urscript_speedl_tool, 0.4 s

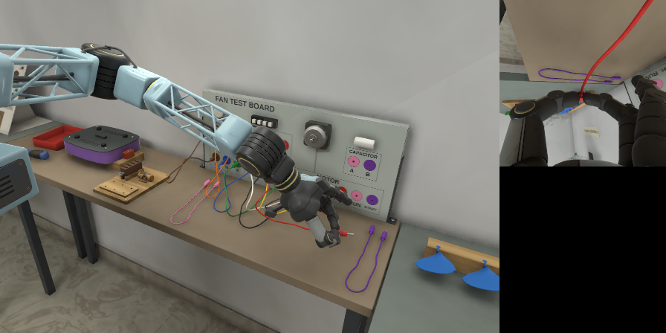R 216 513 682, 67 74 2, 16 -18 97, 5, tips 0 -18 158, 30 94 176, 0 10 161, -30 95 177. Camera 601, 1 45 89, 100 -2 0

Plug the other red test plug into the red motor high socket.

speedl(in_tool([0.000, 0.062, 0.003, -0.52, 0.15, -0.46]), a=5)
rq_move(255)
set_thumb([0.000, 0.009, -0.006])
set_index([0.000, 0.000, 0.000])
set_middle([0.000, -0.014, -0.014])
set_ring([0.000, 0.000, 0.000])
